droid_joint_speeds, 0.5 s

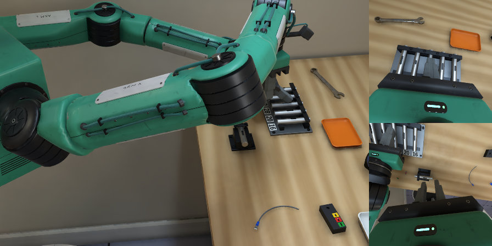R joints -53 129 54 94 113 -83 -130, 605 -356 183, -1 1 -100, -27 -96 -1, 22. L joints 88 -20 -105 38 74 -40 -144, 777 -290 48, 58 -40 -71, -57 -82 -1, 0. Torso joints 567. Camera -173 -1036 872, 49 63 -61, 77 -64 -4

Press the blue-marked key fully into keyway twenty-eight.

[-0.01, 0.00, 0.00, -0.01, 0.00, 0.00, -0.01, 0.80, 0.00, 0.00, 0.01, -0.01, 0.00, 0.00, -0.01, 1.00, 0.000]
